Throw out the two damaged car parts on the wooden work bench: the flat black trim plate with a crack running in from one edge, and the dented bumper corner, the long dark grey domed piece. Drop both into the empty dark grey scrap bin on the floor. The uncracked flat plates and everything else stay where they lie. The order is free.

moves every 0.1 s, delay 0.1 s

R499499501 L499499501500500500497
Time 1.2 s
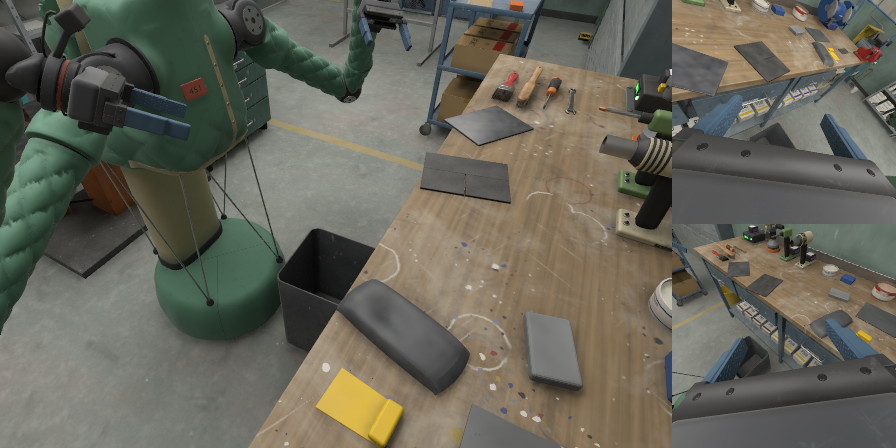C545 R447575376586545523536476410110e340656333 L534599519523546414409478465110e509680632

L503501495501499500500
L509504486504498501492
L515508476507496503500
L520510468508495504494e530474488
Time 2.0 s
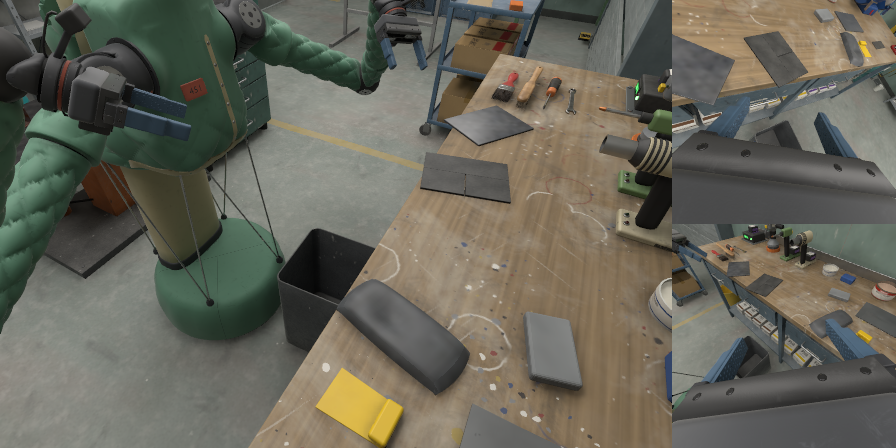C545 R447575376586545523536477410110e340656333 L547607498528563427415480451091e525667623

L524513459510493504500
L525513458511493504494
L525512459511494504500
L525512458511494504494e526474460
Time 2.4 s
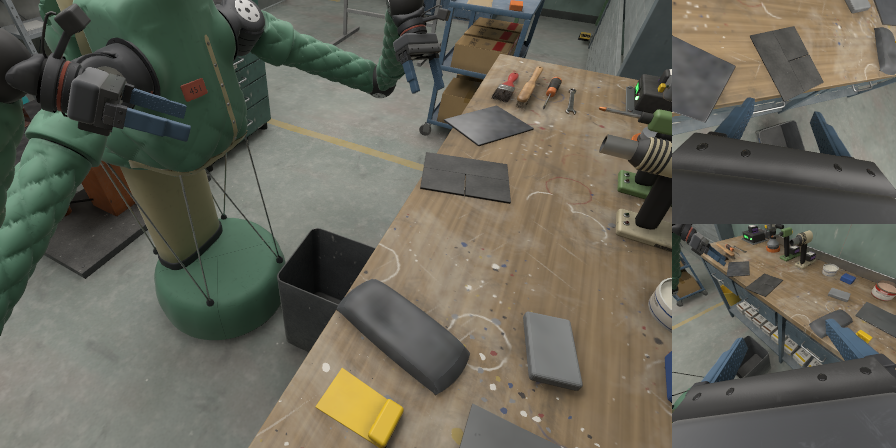C545 R447575376586545523536477410110e340656333 L557613480530575441422484440079e538660605

L524513459511493504500e526461471
L524512460510493504495e523464468
L524512460510493504500e520467463
L525512459511493504495e519465461
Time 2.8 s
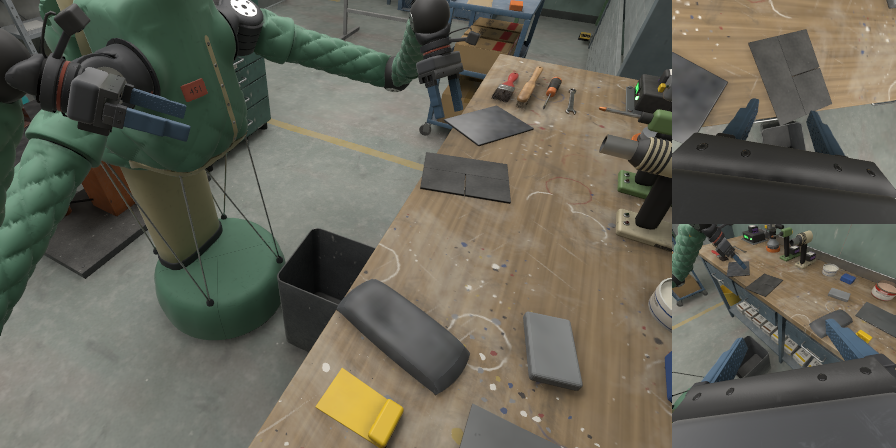C545 R447575376586545523536477410110e340656333 L568619462530585457429490431068e549647590

L524511461510494503500e517463461
L522511463509494503500e514465463
L518508469508495503500e510473465
L513505477506496502500e506482470
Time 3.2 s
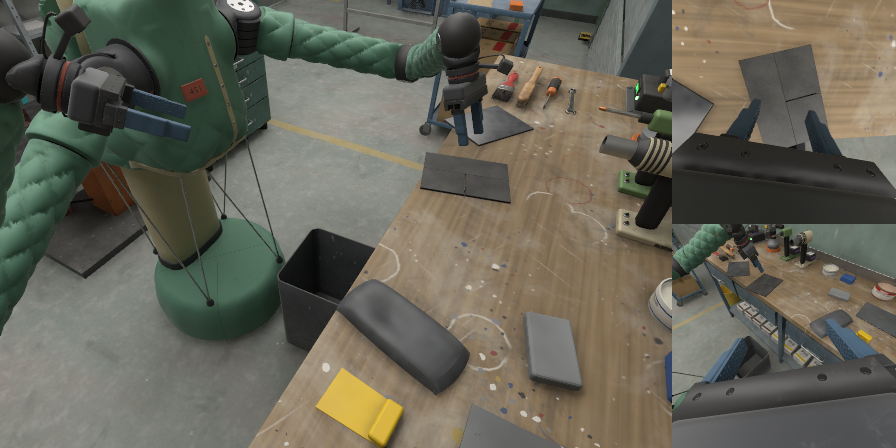C545 R447575376586545523536477410110e340656333 L578624445528592474436498423063e556631574

L508503487503498501500e504487481
L503500495501499501497
hold
hold
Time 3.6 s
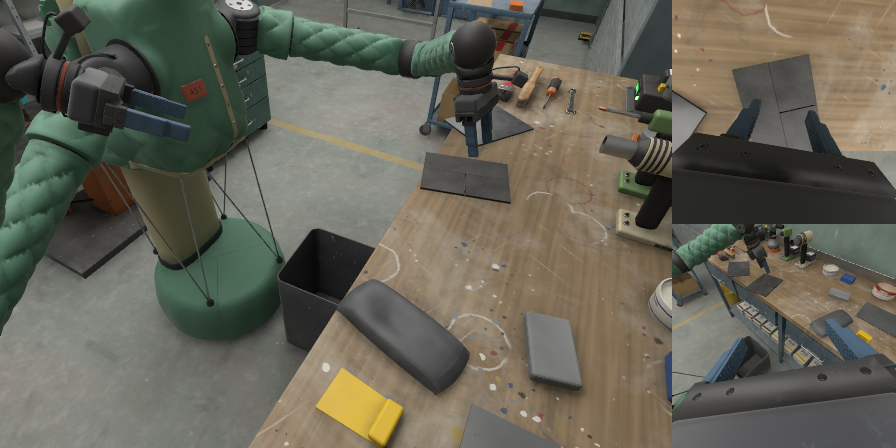C545 R447575376586545523536477410110e340656333 L581626440527594479438500421062e558625567

hold
hold
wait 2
L500498503
L500497503
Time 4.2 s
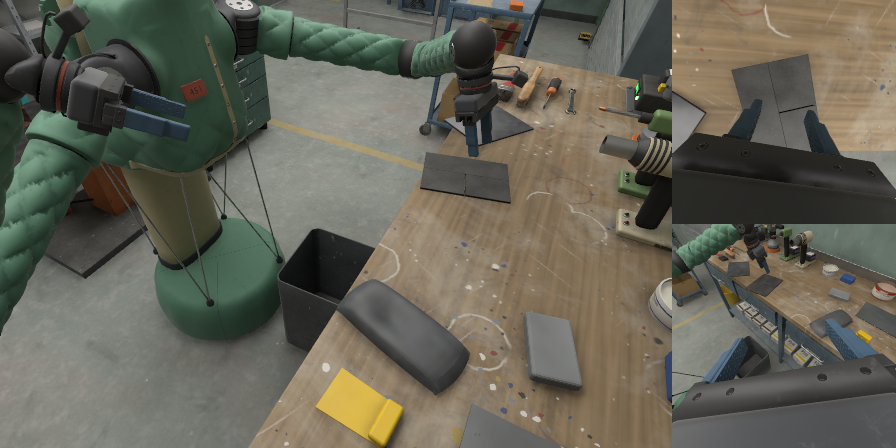C545 R447575376586545523536477410110e340656333 L581626440527594479438500421060e558625567

hold
L499498502
hold
hold
L501508500
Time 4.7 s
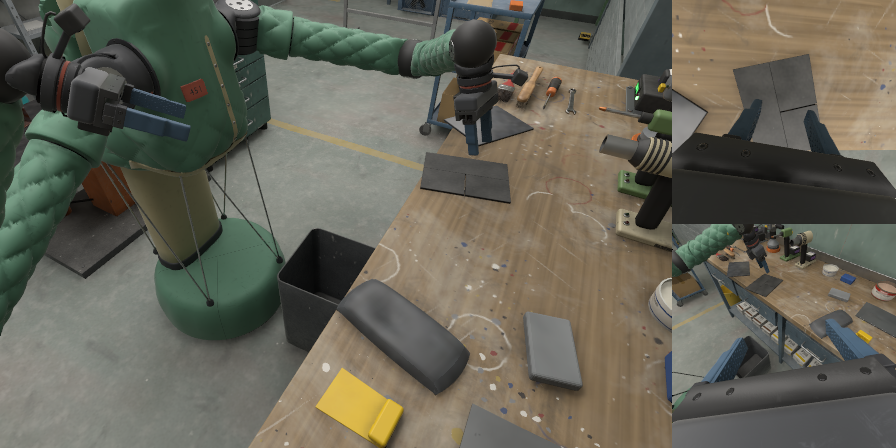C545 R447575376586545523536477410110e340656333 L581626441527594479438500421060e558625568

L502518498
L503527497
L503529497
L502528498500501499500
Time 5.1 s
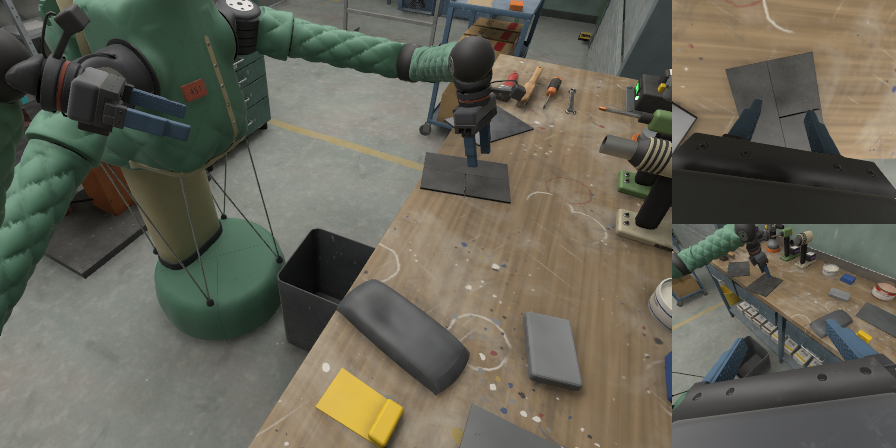C545 R447575376586545523536477410110e340656333 L582634439527594479438500421060e557628568

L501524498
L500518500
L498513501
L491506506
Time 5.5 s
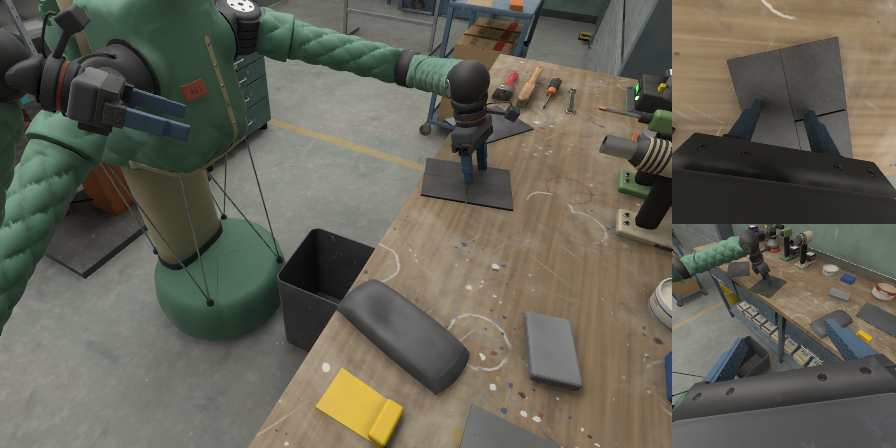C545 R447575376586545523536477410110e340656333 L583644438528594478438500422060e556633569

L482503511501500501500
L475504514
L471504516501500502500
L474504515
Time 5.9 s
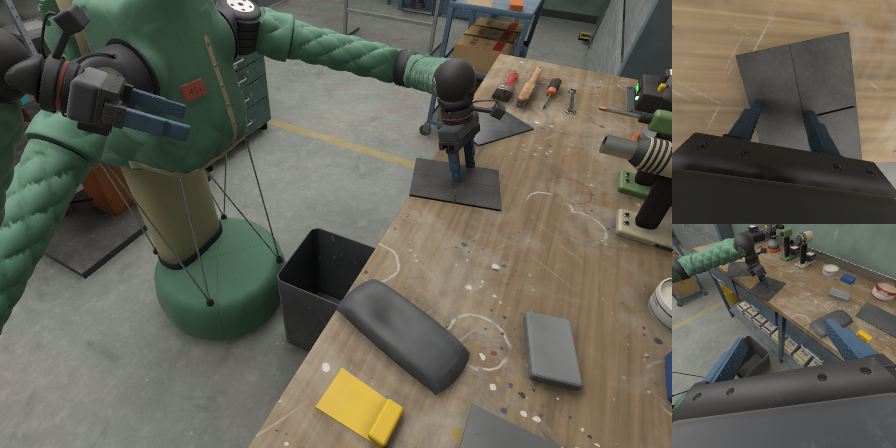C545 R447575376586545523536477410110e340656333 L575644442527594478438500422060e555635572

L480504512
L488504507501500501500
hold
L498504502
